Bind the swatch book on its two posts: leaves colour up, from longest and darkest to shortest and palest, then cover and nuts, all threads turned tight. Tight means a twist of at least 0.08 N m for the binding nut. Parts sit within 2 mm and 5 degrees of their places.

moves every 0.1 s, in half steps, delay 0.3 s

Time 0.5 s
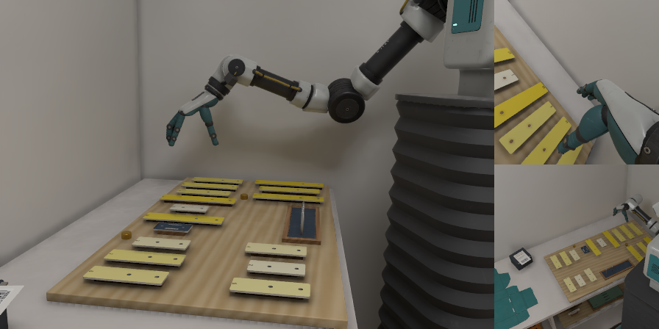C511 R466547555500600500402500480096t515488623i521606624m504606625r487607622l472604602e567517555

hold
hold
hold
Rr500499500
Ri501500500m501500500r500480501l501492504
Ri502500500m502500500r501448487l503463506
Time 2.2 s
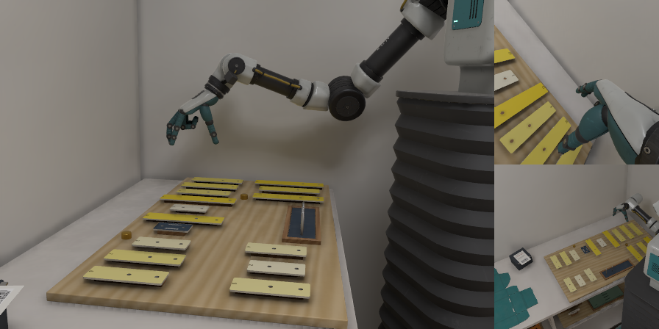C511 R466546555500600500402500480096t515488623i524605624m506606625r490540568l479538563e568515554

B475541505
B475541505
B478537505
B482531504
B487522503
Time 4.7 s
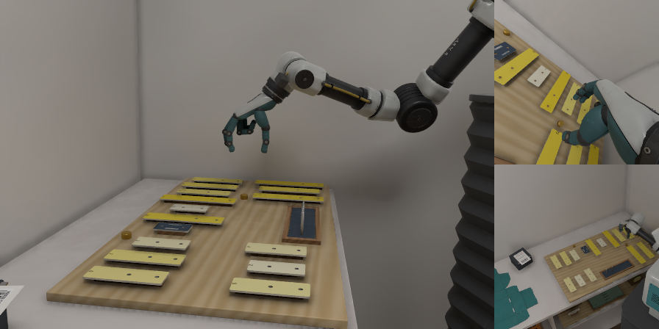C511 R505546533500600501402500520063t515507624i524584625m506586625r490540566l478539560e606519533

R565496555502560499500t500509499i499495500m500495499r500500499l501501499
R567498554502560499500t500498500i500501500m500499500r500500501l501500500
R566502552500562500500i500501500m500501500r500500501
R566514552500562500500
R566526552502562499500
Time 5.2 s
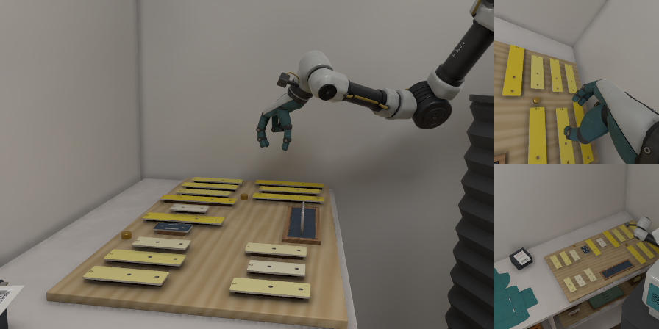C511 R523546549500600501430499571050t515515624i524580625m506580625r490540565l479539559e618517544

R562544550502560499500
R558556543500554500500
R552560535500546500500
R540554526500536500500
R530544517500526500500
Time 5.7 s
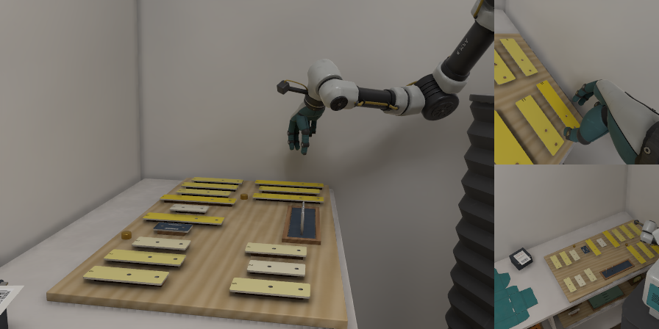C511 R540552563500600502479498598053t515513624i524581625m506581625r490540566l479539560e625513551

R520530512502518499500
R513518507502512499500
R506508503500506500500
R503500501500504500500
hold
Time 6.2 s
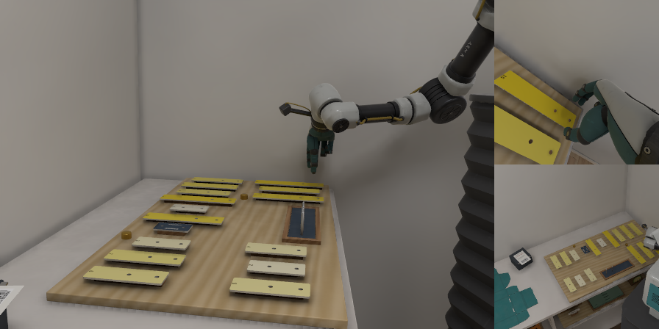C511 R551566571500600502511498599053t515513624i524581625m506581625r490540566l479539560e629515549

hold
R499498498
R499502498
R501518497500498500500
R501532497
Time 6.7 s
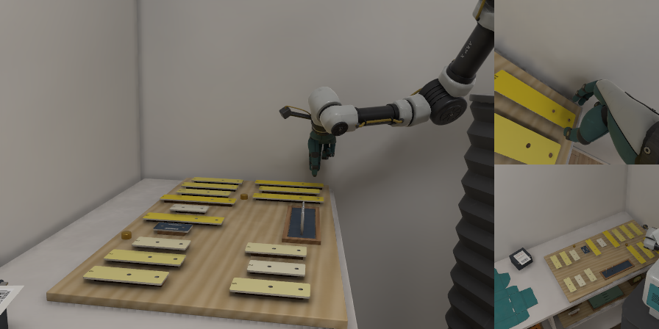C511 R552567571500600502514498599053t515513624i524581625m506581625r490540566l479539560e629515549

R501532497
R499524498
R501516497
R502506499
hold
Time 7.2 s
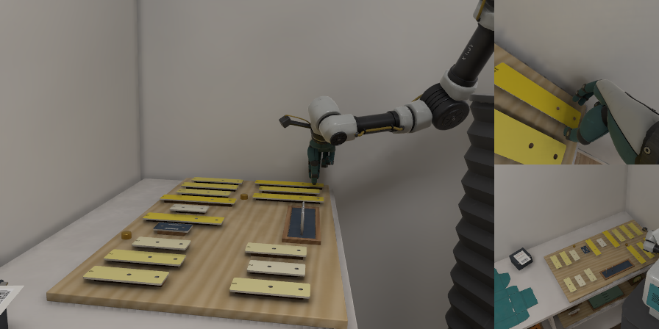C511 R552574571500600502514498599053t515513624i524581625m506581625r490540566l479539560e629518545

R499498498
hold
hold
hold
hold
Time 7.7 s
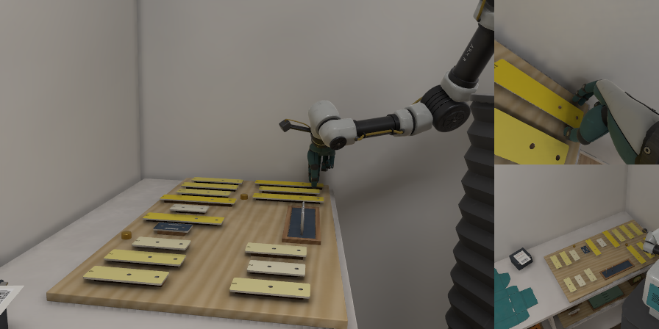C511 R552576572500600502514498599053t515513624i524581625m506581625r490540566l479539560e629519544

R501496497
R502494495
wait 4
R500500500
hold
R499500498
R501500497
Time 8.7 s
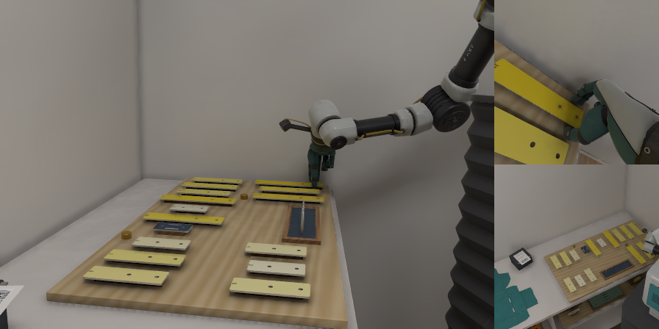C511 R552576571500600502514498599053t515513624i524581625m506581625r490540566l479539560e629519544

R501502497
hold
R499500498
R499500498
R499500498
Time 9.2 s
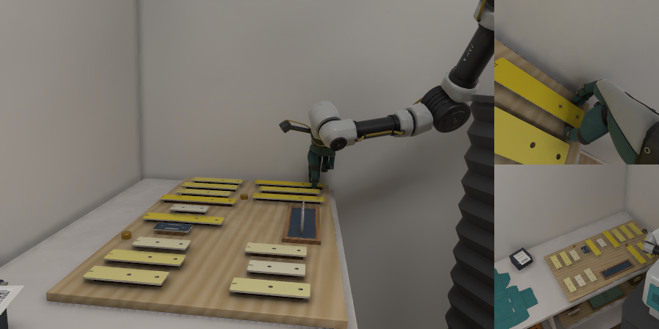C511 R552577571500600502514498599053t515513624i524581625m506581625r490540566l479539560e629520543

R499500498
R501500497
R502500499
R500500500
R499500498
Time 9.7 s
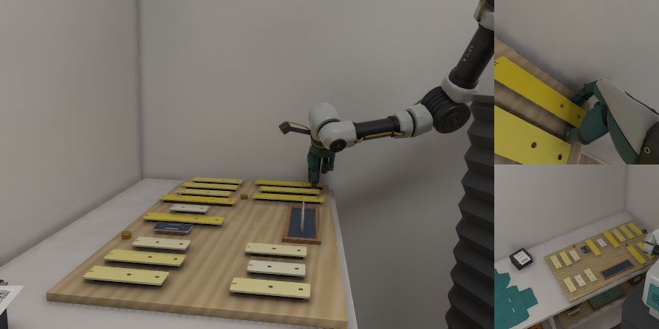C511 R552578571500600502514498599053t515513624i524581625m506581625r490540566l479539560e629520543

R501500497
R501502497
R499496498
R501496497
hold
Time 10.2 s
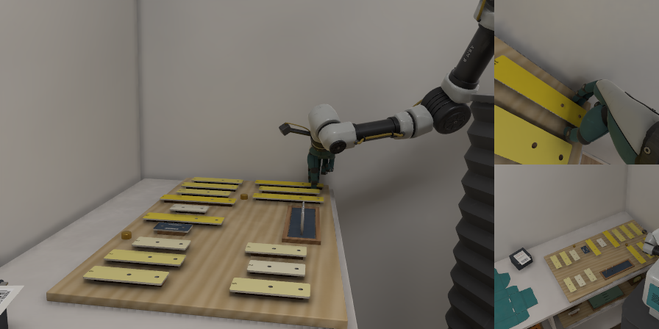C511 R552578571500600502514498599053t515513624i524581625m506581625r490540566l479539560e629520542

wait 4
R499498498
R499500498
hold
R501496497
hold
hold
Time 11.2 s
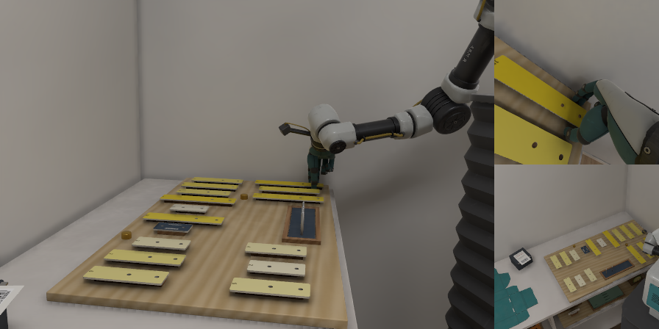C511 R552578571500600502514498599053t515513624i524581625m506581625r490540566l479539560e629521542

hold
hold
hold
R500496500
R501494502
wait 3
Rt500505500i500495500m500495500
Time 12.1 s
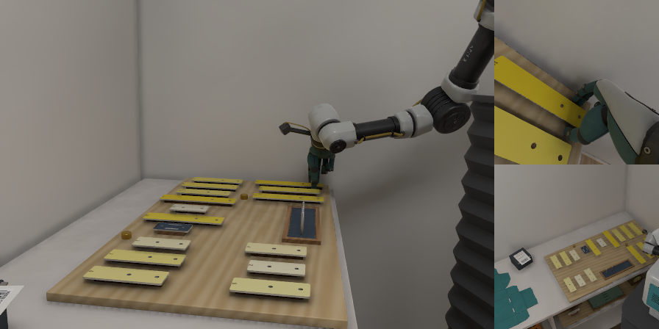C511 R552578571500600502514498599053t515513624i524581625m506581625r490540566l479539560e629520543

hold
Rt500505500i500495500m500495500
Rt500504500i500495500m500495500
Rt500504500i500495500m500495500
Rt500504500i500495500m500495500
Rt500499500i500500499m500498500
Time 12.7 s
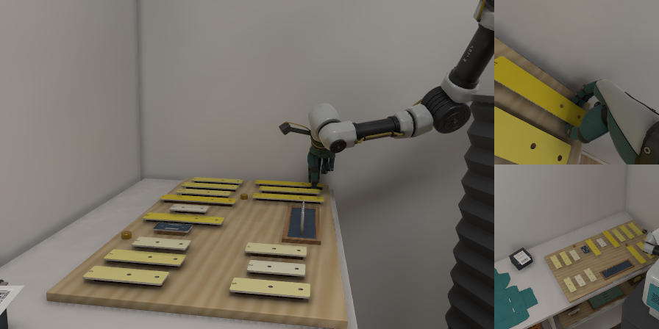C511 R552578571500600502514498599043t515517624i524576625m506576625r490540566l479539560e629520543

Rt501509499i500496499m500497499r500500499l500500499
Rt501518496i499492498m500493497r500500497l500500498
Rt502525494i499489498m500490497l501500497
Rr500500497
Ri499488498m499489497r500500497l501500497
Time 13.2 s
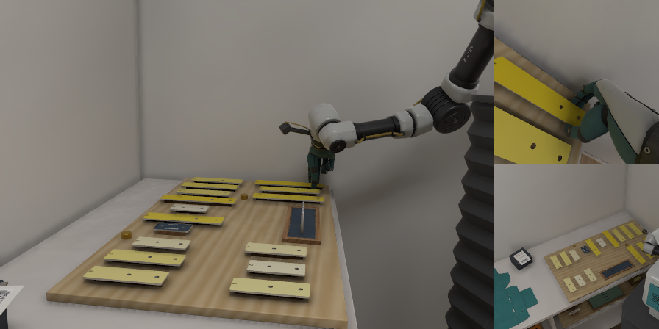C511 R552578571500600502514498599038t515519625i524572625m506572625r490540566l479539559e629520543

Rr500500497
Rm499488496r500500497l500500498
R499486498r500500497l500500498
R497464495500496500500
R488452482500480500500r500501497l500501498
R475454464499456498500
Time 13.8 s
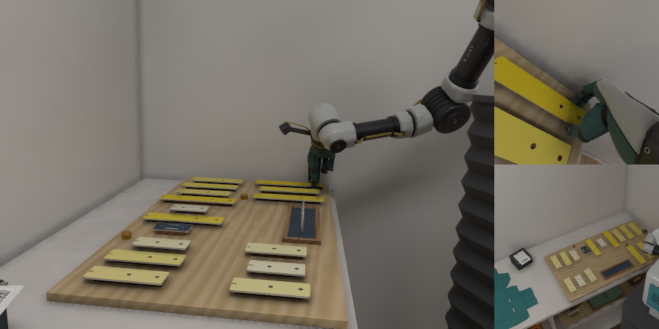C511 R552578572500600502514498599036t515520624i524572625m506572625r491540561l479539555e629520543

R465458451499438498500
R462462448499434498500m500489497r499501499l500501499
R461466446500434500500
R461470446500434500500
R464474447499432498500i498488497r500502499l500501499
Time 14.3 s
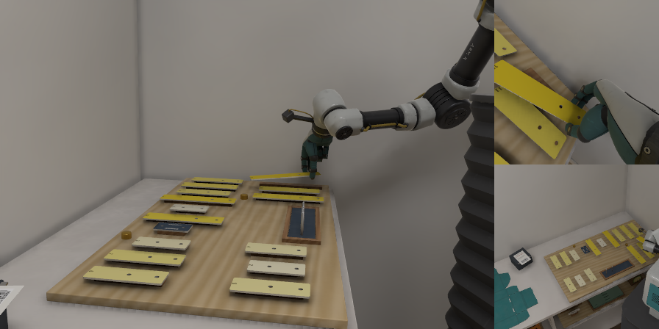C511 R547568565500600502485498599036t515520624i524572625m506572625r491541557l479540552e631518547

R464478449499434498500
R464484449498436501500
R466488448498434501500
R469490449497432499500
R472494449499434498500
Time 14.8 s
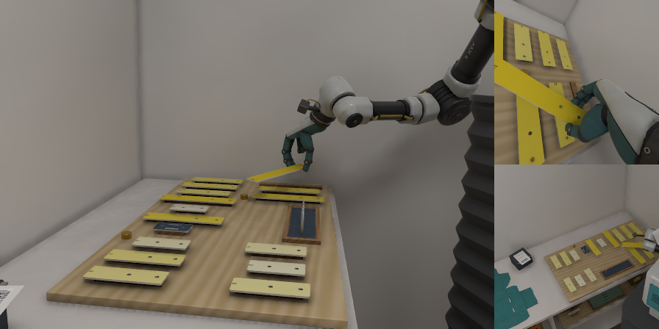C511 R536561551501600502429500571036t515520624i523572625m507572625r490543556l478541551e633515550

R473496451499434498500
R476498454497434499500
R482498460497434499500
R487498464499434498500
R493498467499436498500
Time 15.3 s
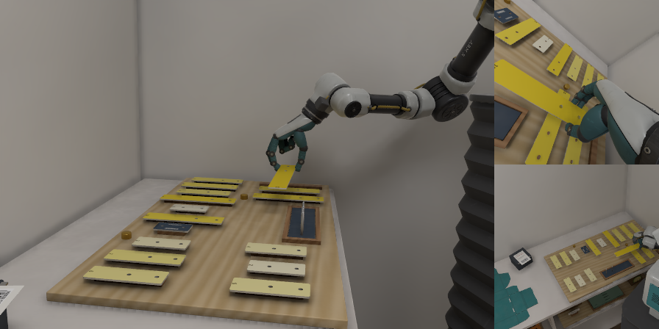C511 R529559539501600502402501521036t515520624i523572625m507572625r490543556l478542551e630513552

R499498469497434499500
R504498475497434499500
R513498482499434498500
R520498487499434498500
R527496492497432499500
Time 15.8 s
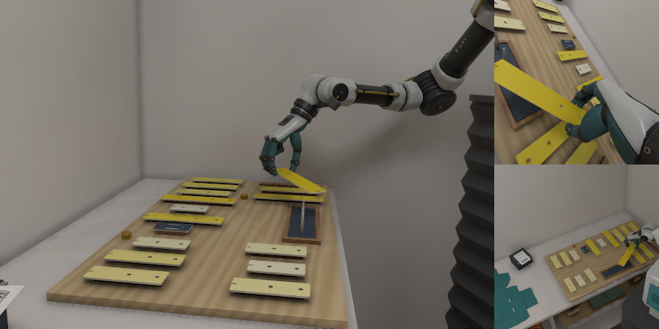C511 R525559528502600501411502455036t515520624i523572625m507572625r490543556l478542551e624509554

R532496496497434499500
R539496501497434499500
R546496504496434500500
R551496508497434502500
R552496512498434501500
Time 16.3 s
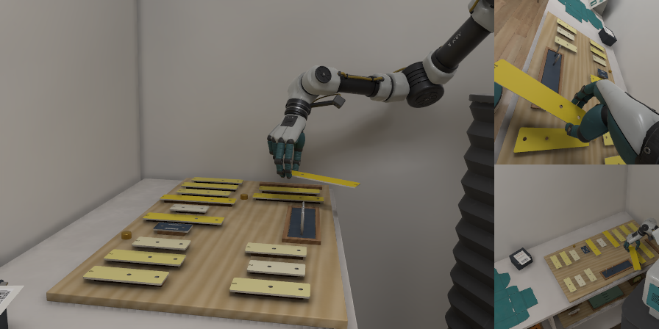C511 R530559525502600501455502411036t515520624i523572625m507572625r490543556l478542551e617505557

R556496514500434500500
R559496515500434500500
R560498517499434498500
R557498516499438498500
R552496515500444500500
